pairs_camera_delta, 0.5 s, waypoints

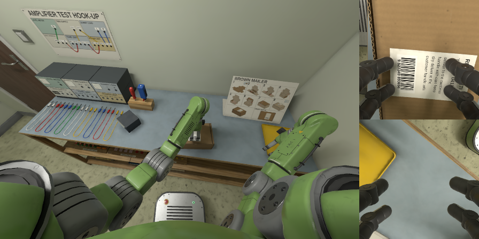R 495 146 647, 5 53 85, -86 45 -23, 70, tips 18 -43 145, 18 43 145, -18 43 145, -18 -43 145. L 86 85 767, -1 59 81, 0 -81 59, 59, tips 18 38 147, 18 -38 147, -18 -38 147, -18 40 147. Base. Camera 783, 0 -58 -81

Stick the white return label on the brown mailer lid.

R: position x=+0 y=+0 z=+1 grip=+1 thumb thumb_x=+0 thumb_y=+0 thumb_z=+0 index index_x=+0 index_y=+0 index_z=+0 middle middle_x=+0 middle_y=+0 middle_z=+0 ring ring_x=+0 ring_y=+0 ring_z=+0 | L: position x=+1 y=+3 z=+8 rotation rx=+1.0 ry=+0.7 rz=-0.5 grip=+1 thumb thumb_x=+0 thumb_y=+0 thumb_z=+0 index index_x=+0 index_y=+0 index_z=+0 middle middle_x=+0 middle_y=+1 middle_z=+0 ring ring_x=+0 ring_y=-1 ring_z=+0 | base forward=+0 left=+0 turn_left=+0.0
